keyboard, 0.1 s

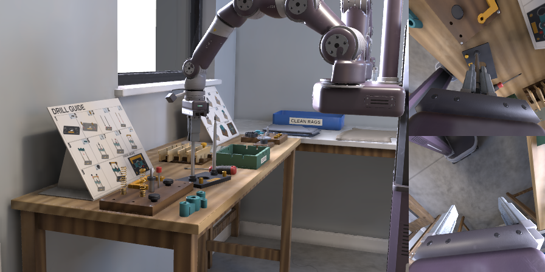R 611 102 2019, 0 100 0, -81 0 59, 94. L -30 252 1646, 0 100 0, -40 0 92, 12. Base. Camera 407, 0 15 99, 100 -2 0

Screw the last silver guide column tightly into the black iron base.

L> e12 x11
